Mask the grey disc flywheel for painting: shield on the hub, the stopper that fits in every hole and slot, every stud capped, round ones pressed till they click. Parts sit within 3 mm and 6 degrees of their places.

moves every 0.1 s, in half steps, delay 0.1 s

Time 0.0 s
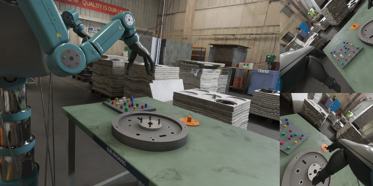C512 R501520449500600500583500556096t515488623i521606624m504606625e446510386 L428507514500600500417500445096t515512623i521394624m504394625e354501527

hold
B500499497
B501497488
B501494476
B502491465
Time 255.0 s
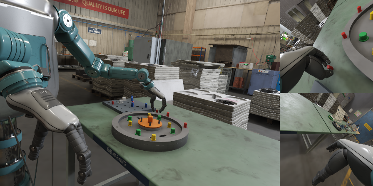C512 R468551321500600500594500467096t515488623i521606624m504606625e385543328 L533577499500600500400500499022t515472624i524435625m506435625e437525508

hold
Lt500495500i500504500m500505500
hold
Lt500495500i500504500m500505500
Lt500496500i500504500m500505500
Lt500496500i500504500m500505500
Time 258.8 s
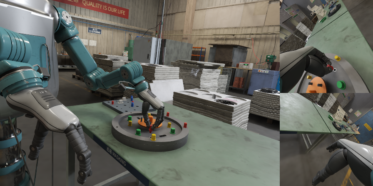C512 R468551321500600500594500467096t515488623i521606624m504606625e385543328 L517566411500600500404500529003t515462624i524443625m507445625e448535471

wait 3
Le495504495
Le482516476
Le469524458
Le464524449
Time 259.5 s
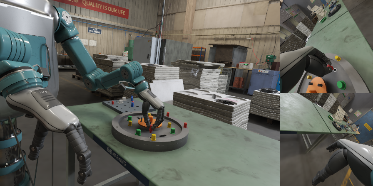C512 R468551322500600500594500467096t515488623i521606624m504606625e385543328 L518566411500600500404500529003t515462624i524443625m507445625e447537470

Le466520448
hold
Le489504483
L500500500
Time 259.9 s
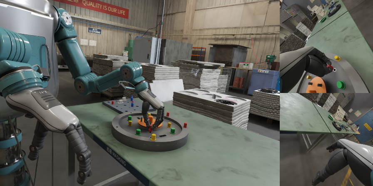C512 R468551321500600500594500467096t515488623i521606624m504606625e385543328 L517566411500600500404500529003t515462624i524443625m507445625e440541461

hold
hold
hold
hold
hold
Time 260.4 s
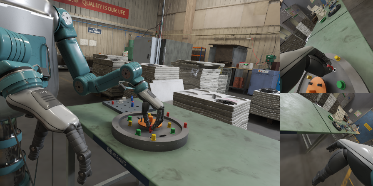C512 R468551321500600500594500467096t515488623i521606624m504606625e385543328 L517566411500600500404500529003t515462624i524443625m507445625e440541460

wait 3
L498508500
L498518498e500500514
L500522500e505498519
L506518501e509496519
L509514503e510496515
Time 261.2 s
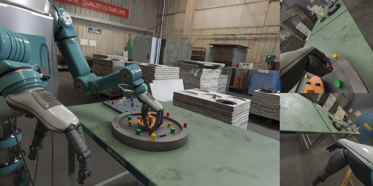C512 R468551321500600500594500467096t515488623i521606624m504606625e385543328 L517569411500600500404500529003t515462624i524443625m507445625e440541462

L509512503e510496513
L504512501e505498507
L500512500e499500504
hold
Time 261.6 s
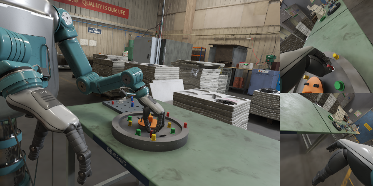C512 R468551321500600500594500467096t515488623i521606624m504606625e385543328 L519571411500600500404500529003t515462624i524443625m507445625e442540464

hold
hold
L500504500t501493498i499505498m500503499
L500506500t501500500i500501500m500501500
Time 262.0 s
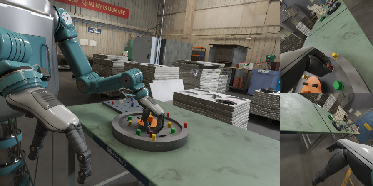C512 R468551321500600500594500467096t515488623i521606624m504606625e385543328 L519572411500600500404500529003t515462624i524443625m507445625e441540464

Lt500501500i500499500m500499500
Lt500501500i500498500m500498500
Lt500501500i500497500m500497500
Lt500502500i500497500m500497500
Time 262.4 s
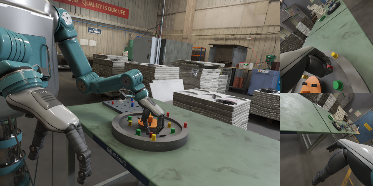C512 R468551321500600500594500467096t515488623i521606624m504606625e385543328 L519573411500600500404500529007t516465624i525441625m507444625e441540464

L500496500t500508500i500494500m500491500
L500490500i499495500
L504480499t500505500
L510474497
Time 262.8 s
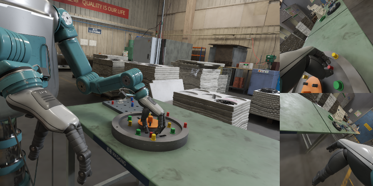C512 R468551321500600500594500467096t515488623i521606624m504606625e385543328 L519572411500600500404500529021t516472624i524436626m507436625e441540464

L521482493
L527496490
L521512493
L508522497
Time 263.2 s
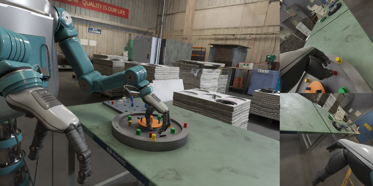C512 R468551321500600500594500467096t515488623i521606624m504606625e385543328 L523569409500600500404500529023t515472624i524435626m507435625e445538462

L500530500
L498538502t499498500e498502510
L499540504e498502512
Lt501497500
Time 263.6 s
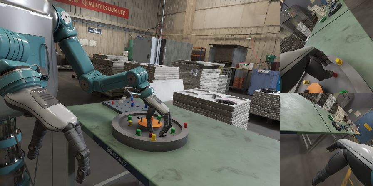C512 R468551322500600500594500467096t515488623i521606624m504606625e385543328 L523570409501600499404501529025t514474624i524435626m507435625e446537462

Lt501496500
hold
Lt502495500
L497530505
L497512505t502494500
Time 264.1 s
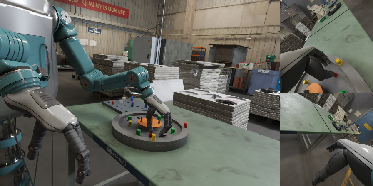C512 R468551322500600500594500467096t515488623i521606624m504606625e385543328 L523570409499600500404500529024t514474624i524435626m507435625e447537462

L499496504
L500482502
L499466506t500498500
L495456519500498498500t499502500
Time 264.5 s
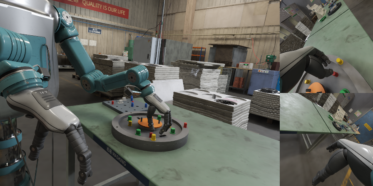C512 R468551321500600500594500467096t515488623i521606624m504606625e385543328 L523568409499600500404499529019t516469624i524435626m507435625e447537463

L490458544500496498500t499503500
L483470573500494500500
L478482594500490500500
L475494605500490500500
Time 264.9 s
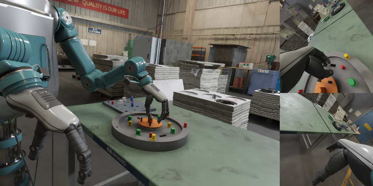C512 R468551321500600500594500467096t515488623i521606624m504606625e385543328 L521560420500600500403500525022t515471624i524435626m507435625e446537469

L476498607500490500500
L478500607500490502500
L478500607500490502500
L476502607500490502500
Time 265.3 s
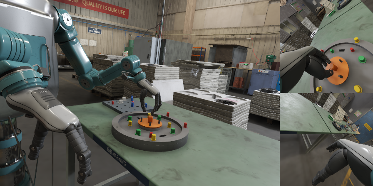C512 R468551321500600500594500467096t515488623i521606624m504606625e385543328 L516560442500600500402500518022t515472624i524435626m507435625e437538484

L476502607502488500500
L476500607502488500500
L476500607500490500500
L476500609500490500500
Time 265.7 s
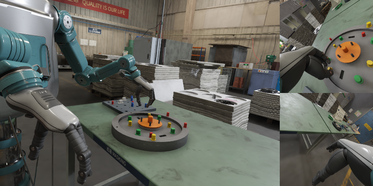C512 R468551321500600500594500467096t515488623i521606624m504606625e385543328 L510560465500600500401500510022t515472624i524435626m507435625e427536498

L476500607500490500500
L478500607500490502500
L478502607502490502500
L476502607502488500500
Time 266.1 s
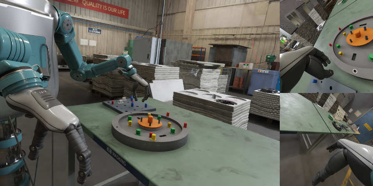C512 R468551321500600500594500467096t515488623i521606624m504606625e385543328 L505559487500600499400500503022t515472624i524435626m507435625e416532508

L476500607500488500500
L476500607500490500500
L476504607502490500500
L475512605502490500500
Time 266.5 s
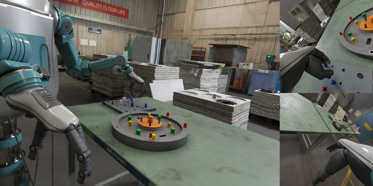C512 R468551321500600500594500467096t515488623i521606624m504606625e385543328 L500560509501600500400501496022t515472624i524435626m507435625e407528514

L478526596500492502500
L482542582
L488548556
L492544527
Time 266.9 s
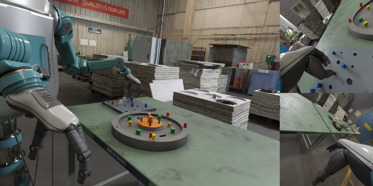C512 R468551321500600500594500467096t515488623i521606624m504606625e385543328 L496566528500600500400500491022t515472624i524435626m507435625e402525516

L497530507
L500516500
hold
hold
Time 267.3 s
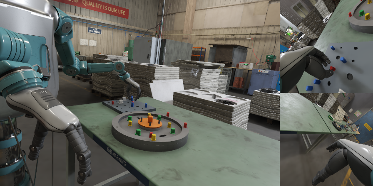C512 R468551321500600500594500467096t515488623i521606624m504606625e385543328 L495571530500600500400500491022t515472624i524435626m507435625e401526515

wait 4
L500508498
L500516498
L500520498
L500518500
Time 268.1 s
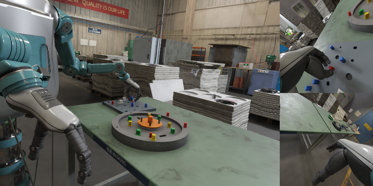C512 R468551321500600500594500467096t515488623i521606624m504606625e385543328 L495573530500600500400500491022t515472624i524435626m507435625e401527515

L500512500
hold
hold
hold
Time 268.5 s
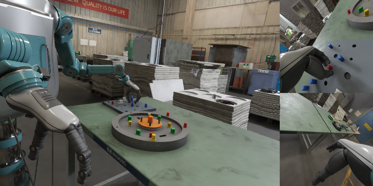C512 R468551321500600500594500467096t515488623i521606624m504606625e385543328 L495575530500600500400500491022t515472624i524435626m507435625e401527514

Lt500495500i500506500m500505500
hold
Lt500495500i500506500m500505500
Lt500495500i500506500m500505500
Lt500496500i500506500m500505500
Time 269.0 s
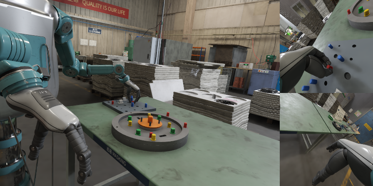C512 R468551321500600500594500467096t515488623i521606624m504606625e385543328 L495575530500600500400500491012t515467624i524441626m507440625e401527514

Lt500495500i500506500m500505500
Lt500499499i500502499m500501499
Lt500493497i499504498m499503498
Lt501487495i498506497m499505497
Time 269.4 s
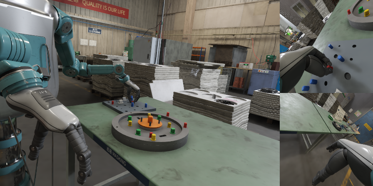C512 R468551321500600500594500467096t515488623i521606624m504606625e385543328 L495575530500600500400500491007t515465625i524445626m507443625e401527514

Lt502483494i498508497m499507497
L500492500t502487496i498507497m500506497
L500478500t501491497i499506498m500504498
L499462496500502500500
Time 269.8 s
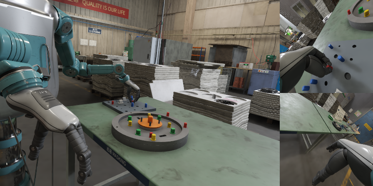C512 R468551321500600500594500467096t515488623i521606624m504606625e385543328 L495574530500600500400500491004t515463624i524445625m506443625e401527514

L500450488500508500500
L499448466500516500500
L498450434500526500500
L497460410500532500500
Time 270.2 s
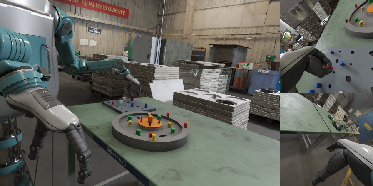C512 R468551322500600500594500467096t515488623i521606624m504606625e385543328 L495564525500600500400500499004t515463624i524445625m506443625e401525517

L496476395500536500500t502489497m500505498
L496490391500536500500t502488496i498507497
L496496389498536500500t502486495m500506497
L495498387498536500500i498508497m499507497
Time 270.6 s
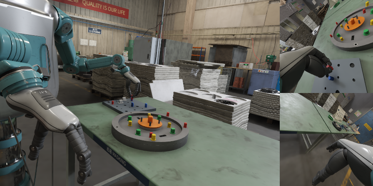C512 R468551321500600500594500467096t515488623i521606624m504606625e385543328 L494560503500600501403500524004t515463624i524445625m507443625e401524518

L495500387498536500500t502488496i498507497m499506497
L498500393498532500500t502486495i498508497m499507497
L497502399498528500500
L500504419500520500500
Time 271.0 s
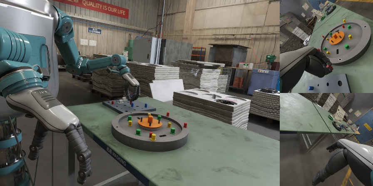C512 R468551321500600500594500467096t515488623i521606624m504606625e385543328 L494560480500600500412500547003t515463624i524446625m506443625e406525517

L506512448
L508512474t502489497i498506498m500506498
L505508491
Lm500506497
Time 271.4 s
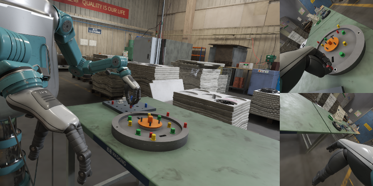C512 R468551321500600500594500467096t515488623i521606624m504606625e385543328 L495562471500600501415499552003t515463624i524446625m506443625e411526515

L500500500t502489496
hold
hold
hold
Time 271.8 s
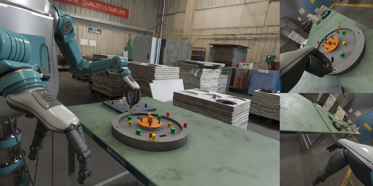C512 R468551321500600500594500467096t515488623i521606624m504606625e385543328 L495562470500600501415500552003t516463624i524445625m506443625e412527515

hold
L498510498
L495520497
L500524498
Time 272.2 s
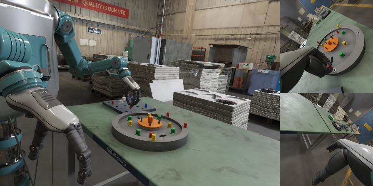C512 R468551321500600500594500467096t515488623i521606624m504606625e385543328 L494563470500600500415500552003t516463624i524445625m506443625e411527515

L504520501
L508514501
L508512501
L506512499
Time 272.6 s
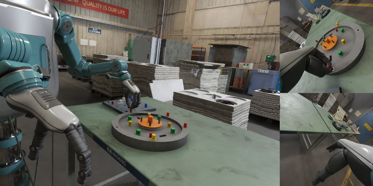C512 R468551321500600500594500467096t515488623i521606624m504606625e385543328 L495567470500600501415500552003t516463624i524445626m506443625e411528514

L502512500
hold
Lt500489496i498507497
L500500500
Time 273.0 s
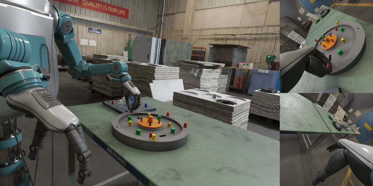C512 R468551321500600500594500467096t515488623i521606624m504606625e385543328 L496569470500600501415500552003t516463624i524445626m506444625e411528513

hold
hold
L500504500t500494498i499504499m500503499e495506495
L498506500t501500500i500500501m500501500
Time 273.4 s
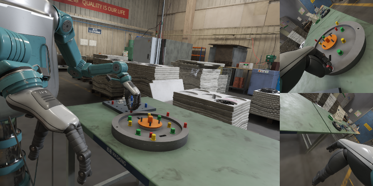C512 R468551321500600500594500467096t515488623i521606624m504606625e385543328 L496569470500600501415500552003t515463624i524445625m506444625e411528513

Lt500501500i500499500m500499500
Lt500501500i500499500m500498500
Lt500502500i500498499m500497500
Lt500503500i500497500m500497500
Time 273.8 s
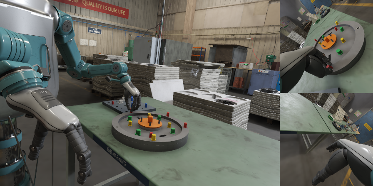C512 R468551321500600500594500467096t515488623i521606624m504606625e385543328 L495570470500600500415500552007t515465624i524444626m506442625e410529512

L500496500t500507500i500490499m500492500
L502490498i500492500m500494500
L506480497t500504500
L509476495
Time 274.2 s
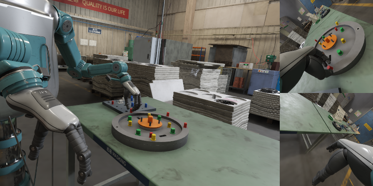C512 R468551321500600500594500467096t515488623i521606624m504606625e385543328 L496568470500600501415500552021t515471624i524435625m506435625e411529512

L519482491
L524494486
L519512489
L508524497
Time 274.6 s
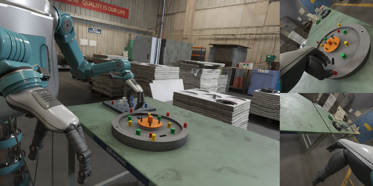C512 R468551321500600500594500467096t515488623i521606624m504606625e385543328 L500565468500600501415500552022t515472624i524435625m506434625e415529512

L500530500
L498538502
L498538502t499500501
hold
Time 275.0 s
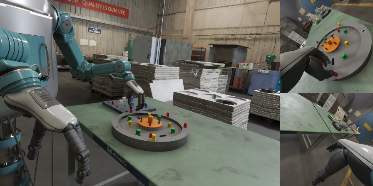C512 R468551321500600500594500467096t515488623i521606624m504606625e385543328 L500567468500600501415500552023t516473624i524435625m506434625e416529511

Lt498499501
L496538503t498498501
hold
L496528503
L498512502t498498501
L498496502
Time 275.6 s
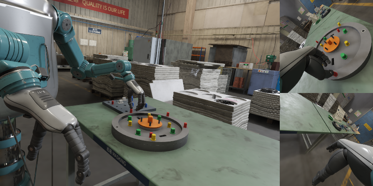C512 R468551321500600500594500467096t515488623i521606624m504606625e385543328 L500567468499600501415499552022t516472624i524435625m506434625e417529511

L498482500
L493472509497498496500t499500500
L482470527498496498500t501501499
L465480552500492498500
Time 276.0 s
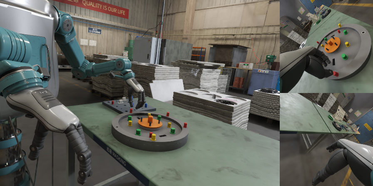C512 R468551321500600500594500467096t515488623i521606624m504606625e385543328 L499563468500600501414499552021t514471625i524435625m506434625e416528513

L451490576500486500500e422488518
L439498590500482500500
L436500597500482500500
L436502597500482500500
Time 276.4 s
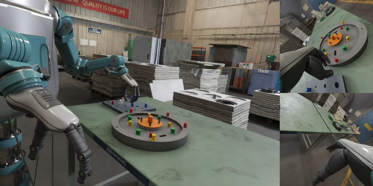C512 R468551322500600500594500467096t515488623i521606624m504606625e385543328 L490561482500600500410500544022t515472624i524435625m506434625e402525516

L436502597500480502500
L436502597502480502500
L436506597502480500500
L439518590500482500500
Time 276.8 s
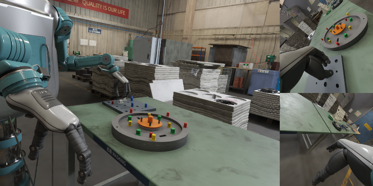C512 R468551321500600500594500467096t515488623i521606624m504606625e385543328 L476561502500600500405500531022t515472624i524435625m506434625e383521516

L443534581500484502500
L461544561500490502500
L478546532
L494536511
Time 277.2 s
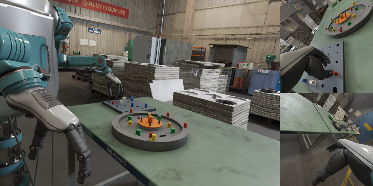C512 R468551321500600500594500467096t515488623i521606624m504606625e385543328 L465567519500600500402500521022t515472624i524435625m506434625e372518512

L498518502
hold
L500500498
hold
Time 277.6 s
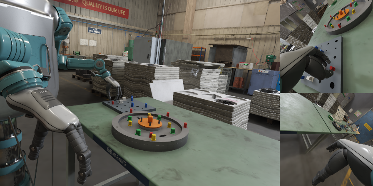C512 R468551321500600500594500467096t515488623i521606624m504606625e385543328 L464571521500600500402500521022t515472624i524435625m506434625e372519511

hold
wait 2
L500508500
L500516500
L500522500
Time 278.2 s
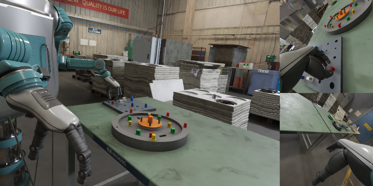C512 R468551321500600500594500467096t515488623i521606624m504606625e385543328 L464572520500600500402500521022t515472624i524435625m506434625e372519511

L500520500
L500512500
hold
hold
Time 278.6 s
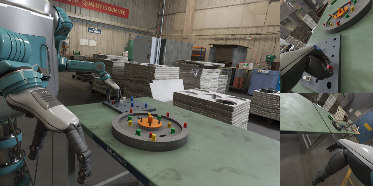C512 R468551321500600500594500467096t515488623i521606624m504606625e385543328 L464575520500600500402500521022t515472624i524435625m506434625e373521510

Lt500498500i500503500m500503500
Lt500496500i500505500m500505500
Li500505500
Lt500496500i500505500m500505500
Lt500497500i500505500m500505500
